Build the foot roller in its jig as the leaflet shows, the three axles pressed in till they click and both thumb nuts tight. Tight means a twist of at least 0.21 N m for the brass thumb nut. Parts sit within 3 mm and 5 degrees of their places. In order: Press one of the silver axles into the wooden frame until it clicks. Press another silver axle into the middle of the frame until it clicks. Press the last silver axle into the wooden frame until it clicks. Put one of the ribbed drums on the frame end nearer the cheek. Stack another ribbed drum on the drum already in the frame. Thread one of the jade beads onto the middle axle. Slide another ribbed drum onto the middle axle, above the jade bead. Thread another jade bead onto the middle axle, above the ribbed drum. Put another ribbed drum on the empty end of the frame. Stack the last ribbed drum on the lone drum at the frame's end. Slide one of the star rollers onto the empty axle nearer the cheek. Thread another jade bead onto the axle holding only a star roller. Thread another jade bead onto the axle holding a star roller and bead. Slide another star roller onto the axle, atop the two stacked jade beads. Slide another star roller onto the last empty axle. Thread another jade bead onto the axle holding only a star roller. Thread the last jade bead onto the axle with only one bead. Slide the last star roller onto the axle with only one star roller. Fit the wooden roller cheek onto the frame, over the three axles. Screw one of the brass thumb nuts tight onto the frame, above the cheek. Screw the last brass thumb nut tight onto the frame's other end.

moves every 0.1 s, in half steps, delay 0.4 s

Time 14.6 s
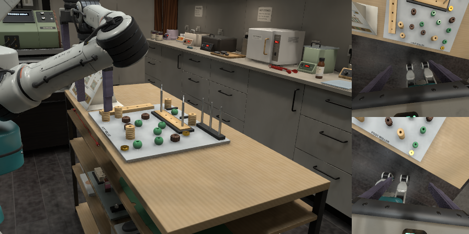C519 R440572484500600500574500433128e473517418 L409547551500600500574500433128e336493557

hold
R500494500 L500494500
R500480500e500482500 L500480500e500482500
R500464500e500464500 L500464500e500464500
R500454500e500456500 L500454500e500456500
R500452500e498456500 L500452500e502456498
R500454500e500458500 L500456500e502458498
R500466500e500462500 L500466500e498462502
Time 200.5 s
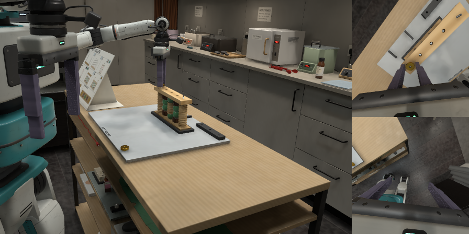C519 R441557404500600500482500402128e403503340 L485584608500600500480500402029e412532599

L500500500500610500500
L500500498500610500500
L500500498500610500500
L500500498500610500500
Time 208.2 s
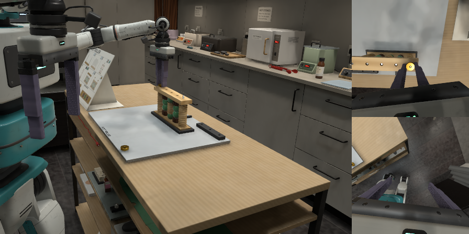C519 R441557404500600500482500402128e403503341 L485584608500600500448500585028e412532599

L498500500500610500500
L500500500500610500500
L500500500500610500500
L498500500500610500500
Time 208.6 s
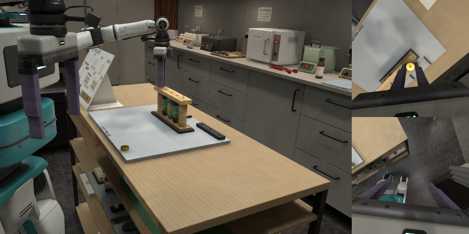C519 R441557404500600500482500402128e403503341 L485584608500600500528500596028e412531599

L498500500500610500500
L500500500500610502500
L500500500500610502500
L498500500500610500500
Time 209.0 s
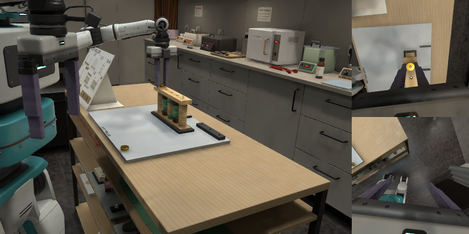C519 R441557404500600500482500402128e403503341 L485584608500600500594500534028e411531599

L498500500500610500500
L500500500500610500500
L500500500500602500500e502508502
L500500500500564500500
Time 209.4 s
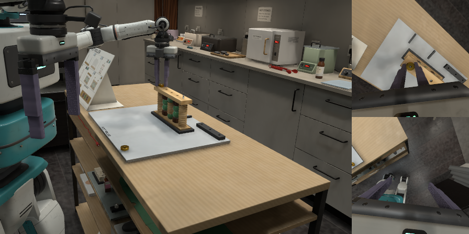C519 R441557404500600500482500402128e403503341 L485584608500600500589500454028e412531599

hold
hold
L500500500500500500500
L500500500500500500510
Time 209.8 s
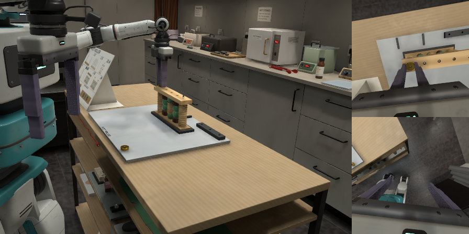C519 R441557404500600500482500402128e403503341 L485584608500600500532500405028e412532599

L500500500500496500508
L500500500500486500500
L500500500500452500500
L500500500500418500500
L500500500500402500500
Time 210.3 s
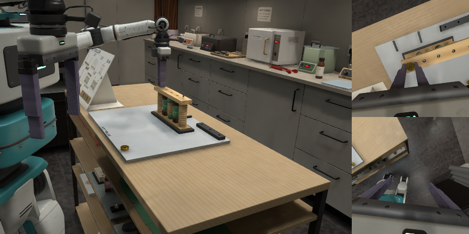C519 R441557404500600500482500402128e403503341 L485584608500600500528500404028e412532599

L500500500500398500500
L500500500500398500500
L500500500500398500500
L500500500500398500500
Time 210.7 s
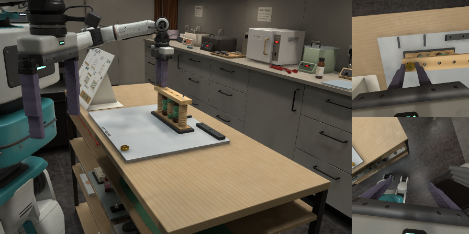C519 R441557404500600500482500402128e403503341 L485585608500600500559500419036e412532599

L500500500500398500500
L500500500500398500500
L500500500500398500500
L500500500500398500500
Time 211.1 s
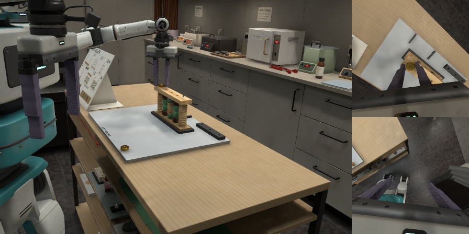C519 R441557404500600500482500402128e403503341 L485584608500600500599500484036e412532599

L500500500500398500500
L500500500500400500500
L500500500500400498500
L500500500500398500500
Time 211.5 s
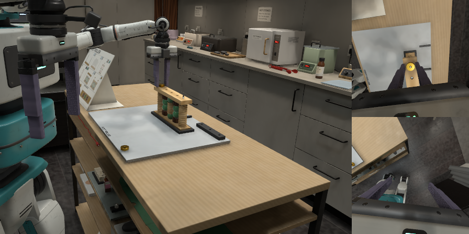C519 R441557404500600500482500402128e403503341 L485585608500600500582500557036e412532599

L500498500500398500500
L502502500500398500500
L500500500500398500500
L500500500500398500500
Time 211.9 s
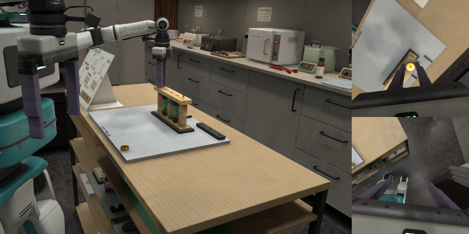C519 R441557404500600500482500402128e403503341 L485585608500600500519500598036e412531599

L500500500500398500500
L500500500500398500500
L500500500500398502500
L500500500500400500500
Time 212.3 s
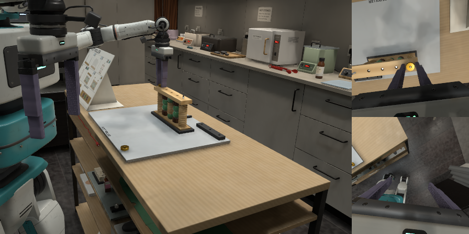C519 R441557404500600500482500402128e403503341 L485584608500600500437500578036e412531599

L500500500500406500463
L498498500500436500500
L500502500500480500500
L500500500500536500500
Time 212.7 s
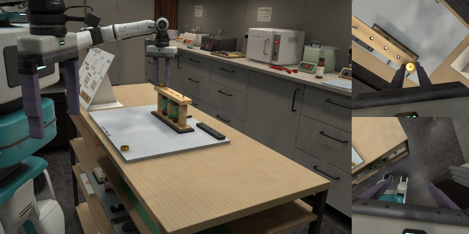C519 R441557404500600500482500402128e403503341 L485585608500600500401500512036e412531599

L500500500500582500500
L500500500500602500500
L500500500500604500500
L500500498500604500500e500504502
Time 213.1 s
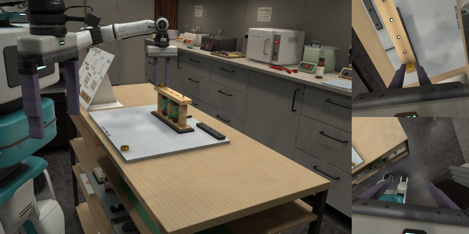C519 R441557404500600500482500402128e403503341 L485584608500600500403500476036e412531599

L500500498500604500500
L500500500500606500500
L498500500500606500500
L498500500500604500500
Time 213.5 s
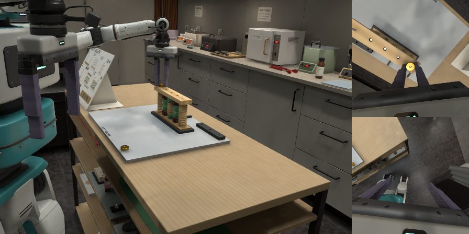C519 R441557404500600500482500402128e403503341 L485585608500600500410500543029e412531599

L498500500500604500500
L500500500500604500500
L500500500500604500500
L498500500500606500500
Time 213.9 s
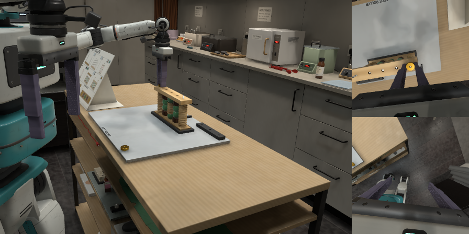C519 R441557404500600500482500402128e403503341 L485585608500600500477500597029e412531599

L498500500500606500500
L498500500500606500500
L502500498500606500500
L500500498500606500500
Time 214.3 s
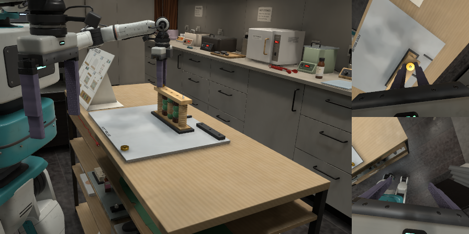C519 R441557404500600500482500402128e403503341 L485585608500600500544500590029e412532599

L500500498500600500500
L500500500500564500500
L500500500500528502500
hold
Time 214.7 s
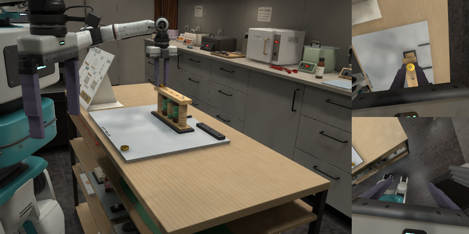C519 R441557404500600500482500402128e403503341 L485585608500600500597500523030e412531599

L500500500500502500500
hold
hold
L500500500500536500500
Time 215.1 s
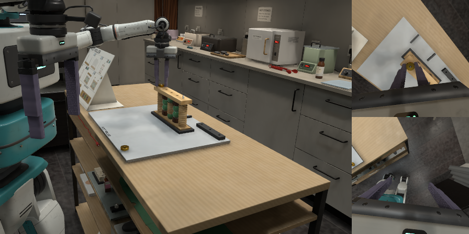C519 R441557404500600500482500402128e403503341 L485585608500600500599500484029e412532599

L500500500500568500500
L500500500500554500500
L498500500500524500500
hold
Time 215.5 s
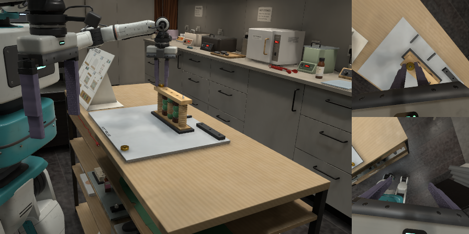C519 R441557404500600500482500402128e403503341 L485585608500600500599500483028e412532599

hold
L500500500500538500500
L500500500500570500500
L500500500500552500500
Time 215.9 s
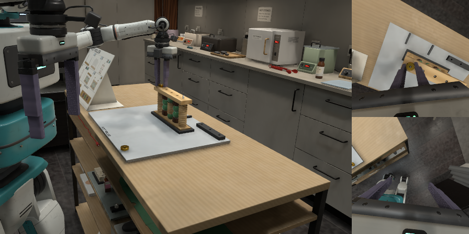C519 R441557404500600500482500402128e403503341 L485585608500600500587500451029e412531599

L500500500500522500500
hold
hold
hold
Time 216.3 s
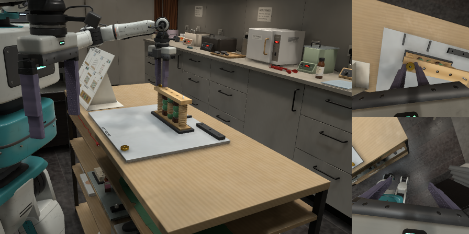C519 R441557404500600500482500402128e403503341 L485585608500600500572500430029e412531599

L500498500500502500511
hold
hold
hold
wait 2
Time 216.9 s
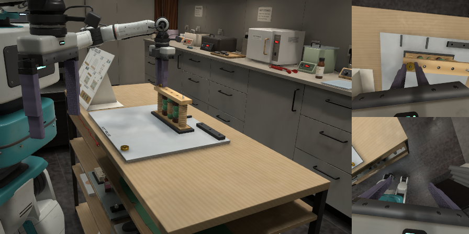C519 R441557404500600500482500402128e403503341 L485585608500600500565500424029e412531599

hold
hold
L498472500
L497448495500498500500
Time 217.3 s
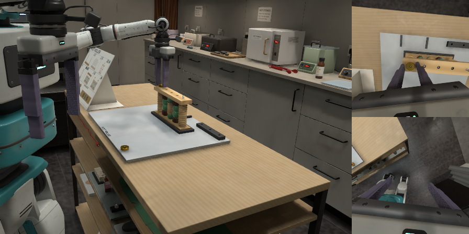C519 R441557404500600500482500402128e403503341 L485584608500600500564500423040e412531599

L491452469500486500500
L486468442500474502500
L478482423500468502500
L475496411500464500500
L472502408498462500500
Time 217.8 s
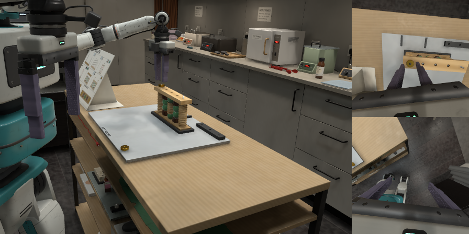C519 R441557404500600500482500402128e403503341 L485576605501600500568499426040e413533599

L472502406498462500500
L474502407498462500500
L476500407498462498500
L474500407496462501500
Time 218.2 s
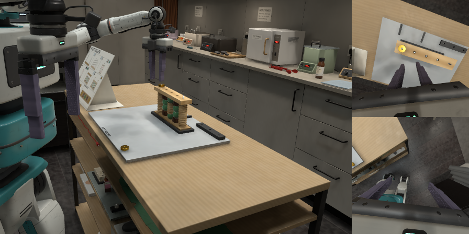C519 R441557404500600500482500402128e403503341 L479574587500600501584501446040e408525599

L474500407496462501500
L478502417498466500500
L480502426498470500500e559572488
L481500430498470500500e546534486
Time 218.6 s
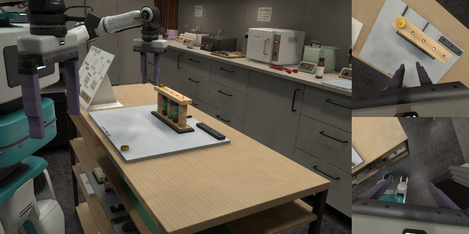C519 R441557404500600500482500402128e403503341 L475574569501600502595500469040e408525599

L481500428498470500500e542506487
L480500426498470500500e545500482
L477500421498468500500e551504479
L476500413498464500500e561502471
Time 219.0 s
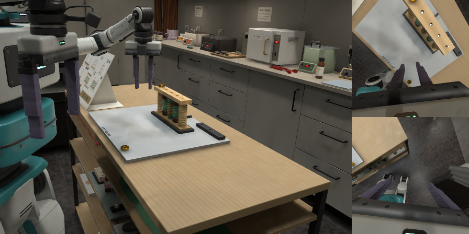C519 R441557404500600500482500402128e403503341 L470574552500600501600500494040e418539597

L475500409498462500500e569498461
L474500407498462500500e569490459
L475504411498462500500e563480458
L477510419498462500500e554472458
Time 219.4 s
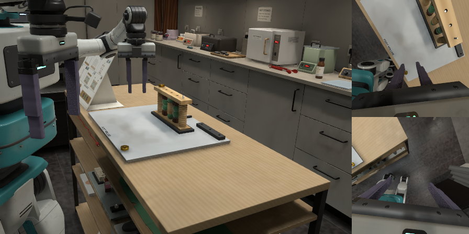C519 R441557404500600500482500402128e403503341 L464574533501600501598499522040e432540591

L483538438498472500500e532480475
L490574461498486500500e509504492
L494598483496494501500e491526504
L499604494
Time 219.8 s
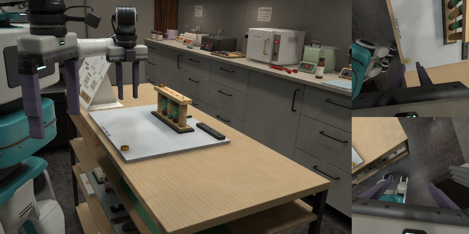C519 R441557404500600500482500402128e403503341 L460575516501600501589499545040e444538584

L500588500498500500500
L500566502
L502538500
L500516500
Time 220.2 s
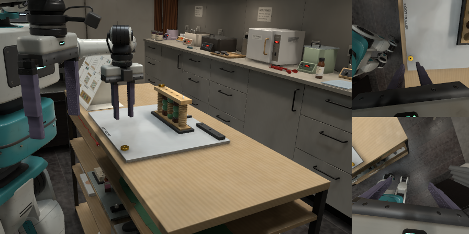C519 R441557404500600500482500402128e403503341 L458592508500600501584500554040e448538580

hold
hold
L502500500
hold
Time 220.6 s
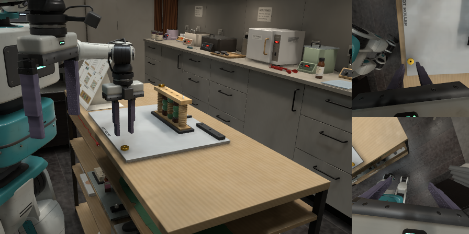C519 R441557404500600500482500402128e403503341 L458604508500600501584500554040e446544582

hold
L500522502
L500544502
L500556502
L502556502
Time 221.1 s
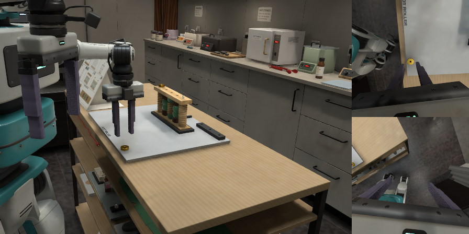C519 R441557404500600500482500402128e403503341 L458604508500600500584500554040e445544582

L500542500
L500522500
L500508500
hold
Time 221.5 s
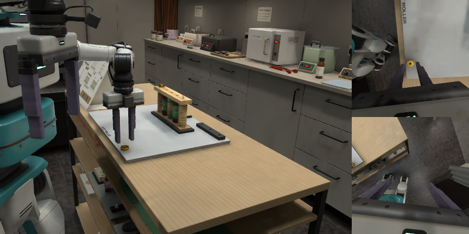C519 R441557404500600500482500402128e403503341 L458612509500600500584500554040e444547582

hold
L500500500500500500460
hold
hold
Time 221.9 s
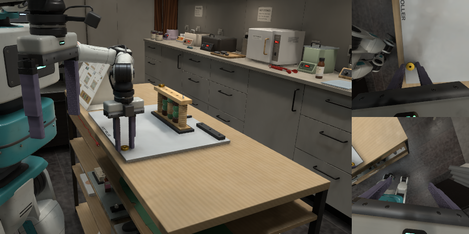C519 R441557404500600500482500402128e403503341 L458618509500600500584500554040e444550582

hold
hold
hold
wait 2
L503476504
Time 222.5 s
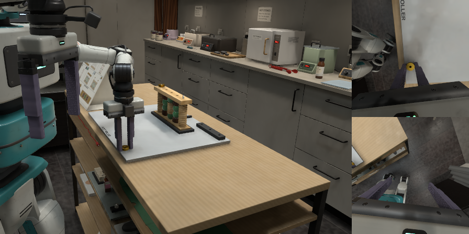C519 R441557404500600500482500402128e403503341 L458618509500600500584500554029e444550582

L510452510500498500500
L526444525500484500500
L540450543500470500500
L550456553500466500500
L555460556500464500500
L557460557500464500500
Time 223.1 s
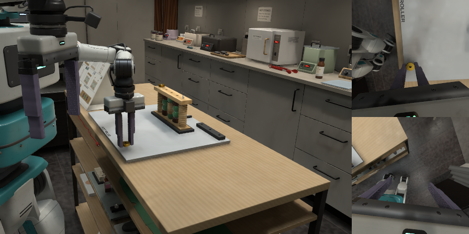C519 R441557404500600500482500402128e403503341 L459613510500600500584500554029e443547583

L558460559502464500500
L558460559502464500500
L557462557502464500500
L557462557502464498500
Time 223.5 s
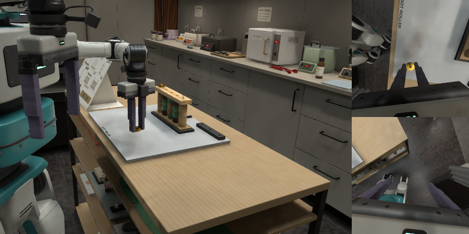C519 R441557404500600500482500402128e403503341 L469603520500600499568501573029e437542588

L557460557502464498500
L558460559502464500500e508484498
L557462557500464500500
L557462557500464498500
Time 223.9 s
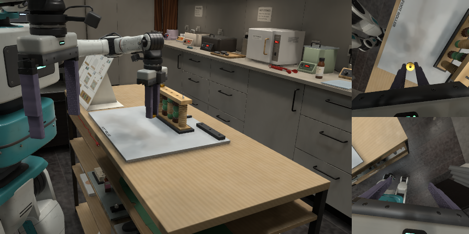C519 R441557404500600500482500402128e403503341 L483593535499600500542501591029e434539590

L558460559502464498500
L557460557502464500500
L554466554502464500500
L539484539502472500500
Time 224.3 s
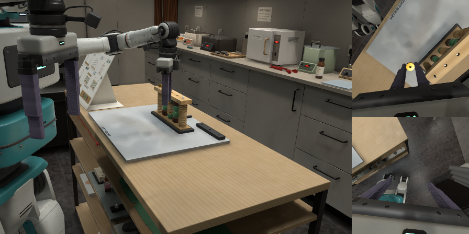C519 R441557404500600500482500402128e403503341 L494586546499600499519501598029e436537589

L521502522502480498500
L508508509504490497500
L502506502
hold
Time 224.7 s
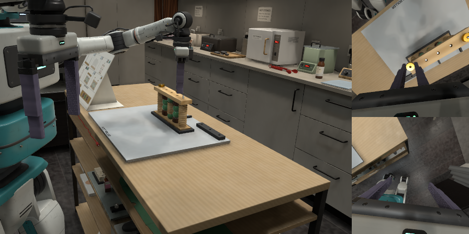C519 R441557404500600500482500402128e403503341 L506577559499600499491501600029e441535586

hold
hold
L500506500
L500512500
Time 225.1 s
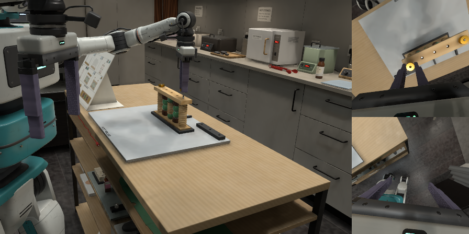C519 R441557404500600500482500402128e403503341 L509578562500600500482500598029e442535585

L500514500
L500514500
L498512500
L498512500
L500512500
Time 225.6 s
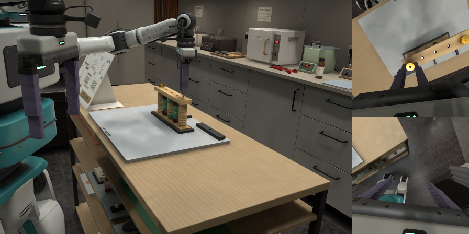C519 R441557404500600500482500402128e403503341 L509580562500600500483500598029e442536585

L500512500
L500508500
L500504500500506500500
L500504500500542500500
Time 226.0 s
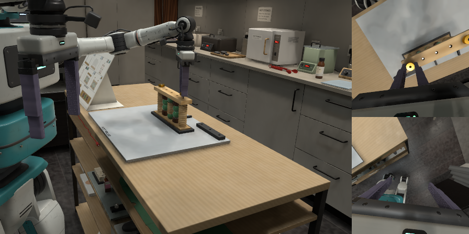C519 R441557404500600500482500402128e403503341 L509582562500600500483500598029e441536586

L500504500500582500500
L500504500500600502500
L500504500500604502500
L500504500500604500500
